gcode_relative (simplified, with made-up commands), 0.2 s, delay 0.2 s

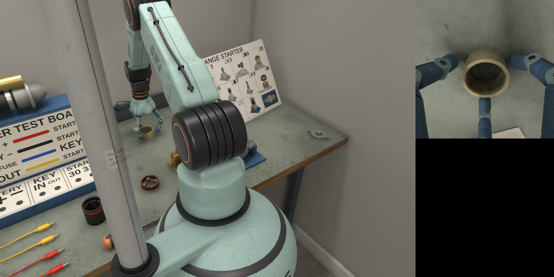R 549 -88 30, 0 0 -100, 64 -77 0, 71, tips 0 -44 146, 38 22 147, -38 22 147. Base. Camera -446 292 744, 67 -45 -59, -56 -83 -1

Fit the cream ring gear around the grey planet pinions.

G91 G1 X0.0 Y0.0 Z0.0 A0.0 B0.0 C0.0 S65.3
M100 (thumb) 0.0 5.0 0.3
M100 (index) -4.1 -1.8 0.5
M100 (middle) 4.6 -3.7 0.2
